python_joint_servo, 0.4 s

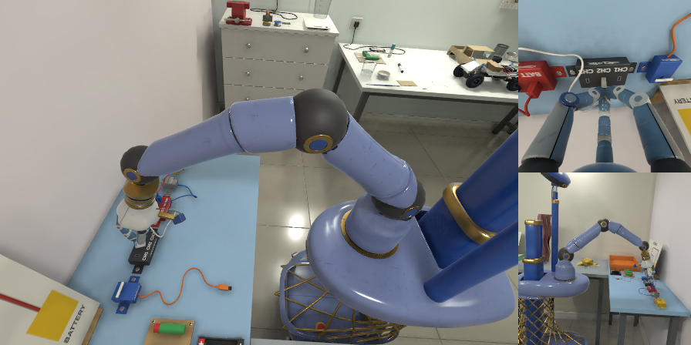R joints -16 43 -16 78 23 44 -69, 681 82 62, 29 11 -95, 46 86 24, 0, tips 0 -7 146, 7 4 146, -7 4 146. Torso joints 448. Base. Camera 389 373 635, -1 -69 -72, -100 -5 6
arm.servo_j([-0.272, 0.756, -0.279, 1.362, 0.396, 0.774, -1.206])
arm.gripper.move(0.000)
arm.move_thumb(0.000, -0.007, 0.146)
arm.move_index(0.007, 0.004, 0.146)
arm.move_middle(-0.007, 0.004, 0.146)
torso.move(0.448)
base.move(0.000, 0.000, 0.000)

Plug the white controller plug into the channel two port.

arm.servo_j([-0.266, 0.780, -0.269, 1.368, 0.401, 0.746, -1.213])
arm.move_thumb(0.000, -0.005, 0.145)
arm.move_index(-0.002, -0.002, 0.140)
arm.move_middle(-0.004, 0.002, 0.144)
